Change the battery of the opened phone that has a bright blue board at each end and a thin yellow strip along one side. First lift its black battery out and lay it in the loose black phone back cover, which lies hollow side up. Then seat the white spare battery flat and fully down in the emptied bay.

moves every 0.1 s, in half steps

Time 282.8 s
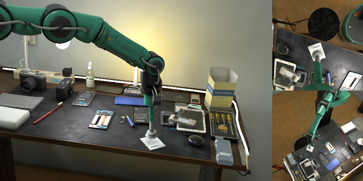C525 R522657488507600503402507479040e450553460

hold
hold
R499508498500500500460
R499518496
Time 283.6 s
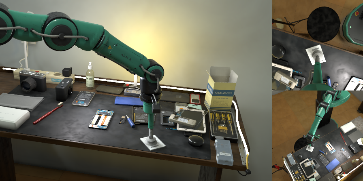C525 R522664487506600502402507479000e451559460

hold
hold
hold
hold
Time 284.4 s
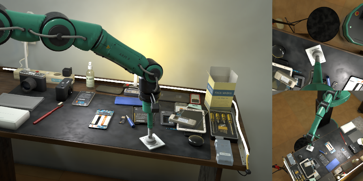C525 R521662487507600503402507479000e451559460

R482448520500508500500
R456442538501518502500
R430458557501526502500
R410482571502532503500
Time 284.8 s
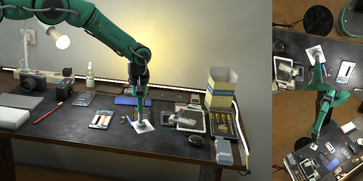C525 R509652496508600503400508494000e446543464

R402498576505536504500
R403500578505538504500
R405502577504538502500
R405502577504538502500
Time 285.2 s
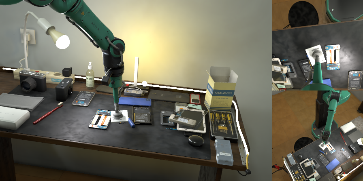C525 R488651512508600503403507522000e435533473

R412508570505532504500
R425516560504524502500
R448528541502518503500
R471536528501512502500
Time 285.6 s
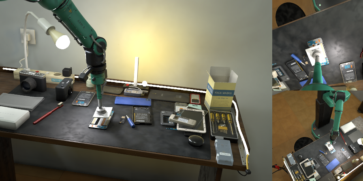C525 R474654522508600504407506538000e428532480

R488534514501506502500
R497524507
R501512502
R503504500
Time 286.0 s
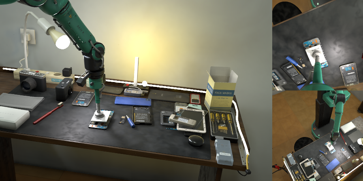C525 R472660524507600504409505540000e428535482

hold
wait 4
R504504502
R507506503
hold
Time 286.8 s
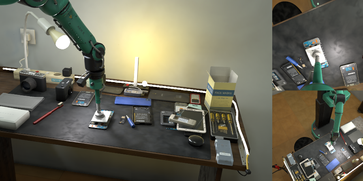C525 R472660524507600504408505540000e428536482

hold
hold
R504506502
R504512502
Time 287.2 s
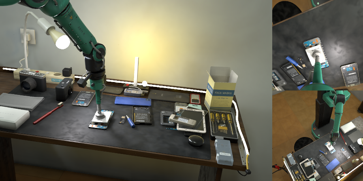C525 R473661524507600504408505540000e428536482

R503514500
R503510500
R499506498
R496504498
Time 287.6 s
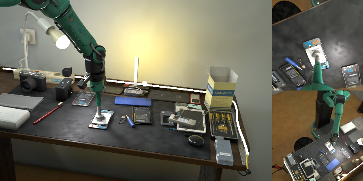C525 R473662524507600504409505540000e429538482

R496506498
hold
hold
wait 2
R500506500500500500530
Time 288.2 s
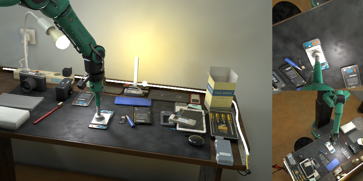C525 R472662523507600504408505540000e428537482

hold
hold
hold
R502500499502500499500
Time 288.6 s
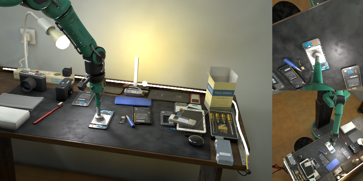C525 R472664524507600504408505540040e428537482

hold
R499500498
R500504500
R500508500
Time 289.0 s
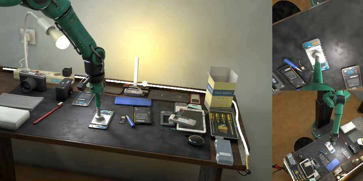C525 R472664524507600504408505540040e428537482

R500510500
R499508498
hold
hold
R498490497
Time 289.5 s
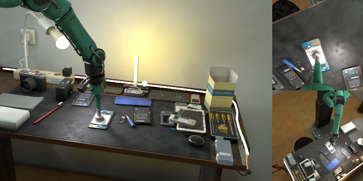C525 R472665524507600504408505540040e429538482

R498476497
R499454498
R500434500
R500420500
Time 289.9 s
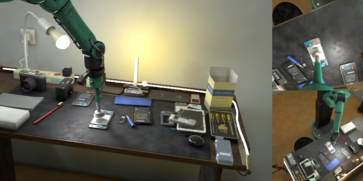C525 R472656524508600504408505540040e427531481

R499422498
R500440497
R500464497
R499482498
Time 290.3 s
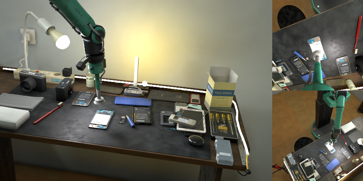C525 R472644524508600505408505540040e424523478

hold
hold
hold
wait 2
R498496497
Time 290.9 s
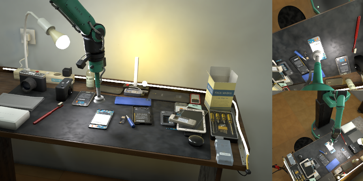C525 R472643524507600504408505540040e424523478

hold
hold
hold
hold
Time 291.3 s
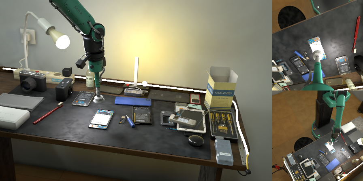C525 R472643523507600504408505540040e424522478

hold
hold
hold
hold
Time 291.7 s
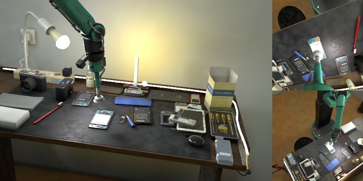C525 R472643523507600504408505540040e424522478

done
